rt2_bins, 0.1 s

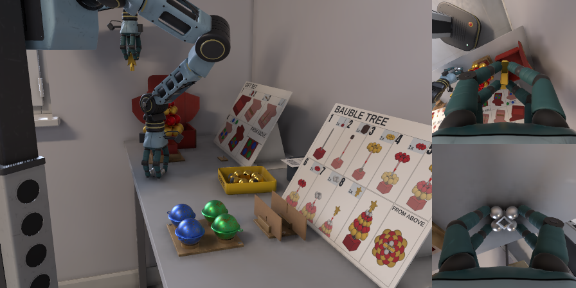R 310 -145 777, 0 0 -100, -94 -33 0, 44, tips 18 -30 131, 19 30 131, -19 30 131, -19 -30 131. L 544 157 1130, -1 0 -100, 92 39 -1, 5, tips 19 12 130, 19 -9 130, -19 -11 130, -19 10 130. Base. Camera -596 -904 1168, 83 49 -25, 51 -86 0

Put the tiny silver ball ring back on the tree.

0 128 128 128 128 128 128 195 128 133 126 128 122 126 128 122 126 128 134 126 128 128 128 128 128 128 255 128 128 128 128 128 128 128 128 128 128 128 128 128 128 128
